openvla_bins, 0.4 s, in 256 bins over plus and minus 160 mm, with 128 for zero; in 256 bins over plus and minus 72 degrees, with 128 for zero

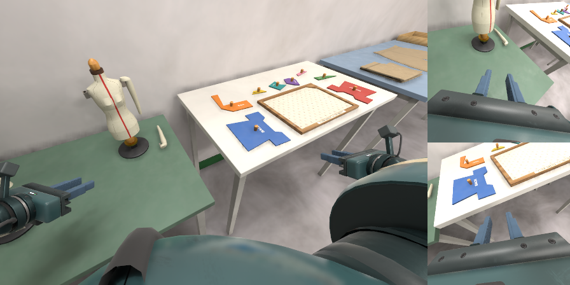R 364 40 522, -23 -14 96, 96 -20 20, 32. L -356 112 456, 21 -16 96, 97 17 -19, 32. Base. Head -21 45. Camera 1301, 0 -71 -71

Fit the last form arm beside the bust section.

128 128 128 128 128 128 73 128 128 128 128 128 128 75 138 94 114 128 128
